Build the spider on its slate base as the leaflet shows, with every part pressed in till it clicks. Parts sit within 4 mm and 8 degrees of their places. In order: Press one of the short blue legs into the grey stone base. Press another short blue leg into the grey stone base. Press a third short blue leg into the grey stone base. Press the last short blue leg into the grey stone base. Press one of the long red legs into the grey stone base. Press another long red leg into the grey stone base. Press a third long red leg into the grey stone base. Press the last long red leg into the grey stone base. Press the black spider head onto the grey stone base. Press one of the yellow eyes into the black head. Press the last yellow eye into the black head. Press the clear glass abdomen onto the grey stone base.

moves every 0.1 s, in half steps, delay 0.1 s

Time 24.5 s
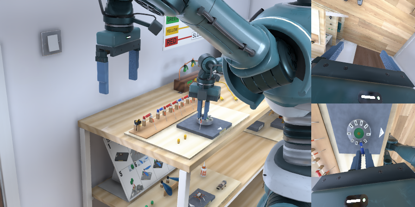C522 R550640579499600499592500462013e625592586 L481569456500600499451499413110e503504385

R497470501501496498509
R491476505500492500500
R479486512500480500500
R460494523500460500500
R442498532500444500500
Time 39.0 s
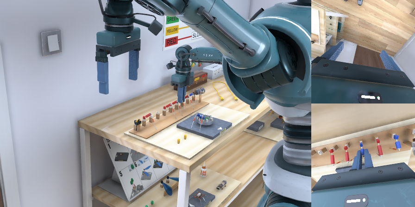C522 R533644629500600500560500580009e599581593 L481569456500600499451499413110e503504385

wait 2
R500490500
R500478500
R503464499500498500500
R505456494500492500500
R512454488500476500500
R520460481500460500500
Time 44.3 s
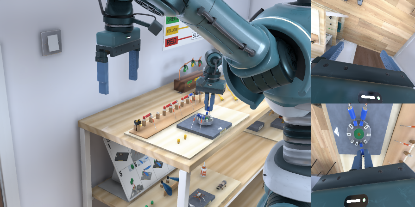C522 R560642602501600502407500538009e632567597 L481569456500600499452499413110e503504385

R500498500500500500510
R500498500500500500504
R500498500
hold
hold
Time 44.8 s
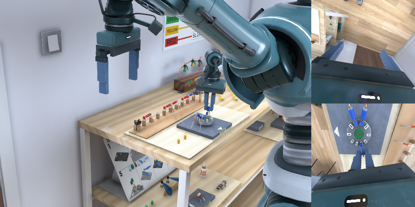C522 R560642602501600502407500538013e632567597 L481569456500600499451499413110e503504385

hold
R500496500
R500488500
R500478500
R500472500
R498472504500506500509
R497476512500514500500
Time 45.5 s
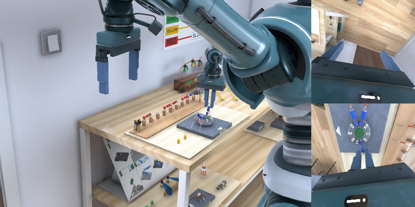C522 R560637602501600502408500538013e632565597 L481569456500600499451499413110e503504385

R493484523498528499500
R490494539498544499500
R486500551500558500500
R483500558500568500500
R481500562500574500500
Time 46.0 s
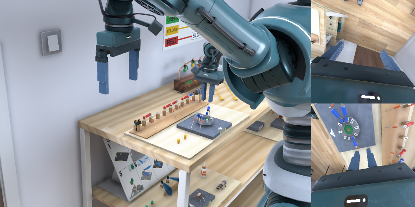C522 R557634611501600501428500569022e629567598 L481569456500600499451499413110e503504385

R482502565500576500500
R482500565502576501500
R482500565502576501500
R480500564502576501500
R480500564502576501500
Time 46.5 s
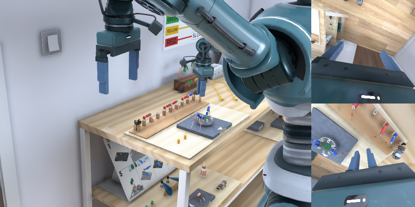C522 R553634628501600500488500599022e619572598 L481569456500600499451499413110e503504385

R480500564502574501500
R483502563502572501500
R484504557502564501500
R487508545502552501500
R490508531502536501500
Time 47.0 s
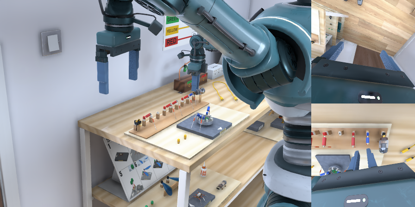C522 R549635643500600499550500587022e606574597 L481569456500600499451499413110e503504385

R494508517502520501500
R497504510502508501500
hold
hold
hold
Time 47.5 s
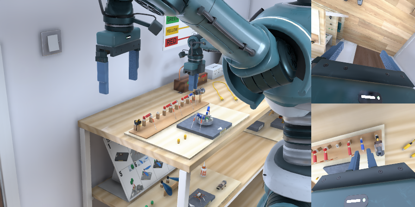C522 R548636647500600500561500579022e604574597 L481569456500600499451499413110e503504385

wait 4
R500510500
R501522498
R501532498
R500534500
R500528500500498500500
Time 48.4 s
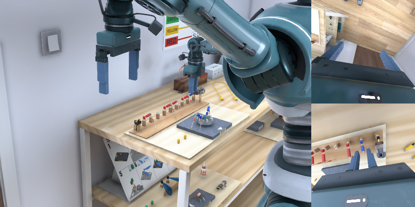C522 R548641647500600500561500579022e602576596 L481569456500600499451499413110e503504385

R500520500
R500510500
hold
hold
R500500500500500500478
